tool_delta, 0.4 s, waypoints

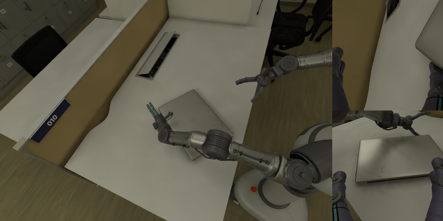R 228 606 465, -88 34 -34, -39 -8 92, 83, tips 0 -50 96, 8 49 97, -8 49 97. L -160 723 487, -37 17 91, 38 93 -2, 83, tips 0 50 96, 8 -49 97, -8 -50 97. Camera 1577, -12 83 55, 99 15 0

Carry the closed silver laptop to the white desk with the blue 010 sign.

R500500500 L553511525492522503500t500508496m500500500
